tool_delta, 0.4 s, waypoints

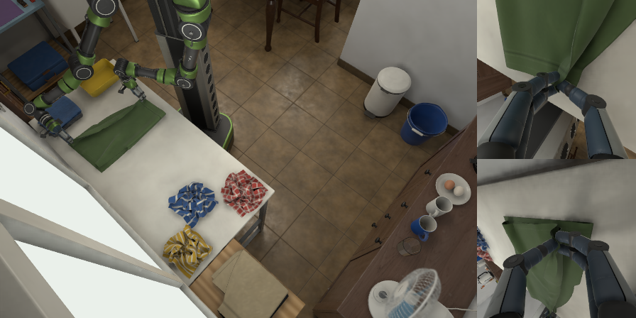R -961 1531 828, 43 84 -33, -66 54 53, 0, tips 0 -6 141, 12 7 144, -12 7 144. L -608 1540 1109, 40 87 -30, -70 50 51, 0, tips 0 8 146, 12 -4 147, -12 -2 147. Base. Camera 1827, -3 91 42, 100 3 0

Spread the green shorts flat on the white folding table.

R500504504498500500500t500516491i500488495m500485493 L500503502500500500500t500474484i500523487m500522488 B500500500
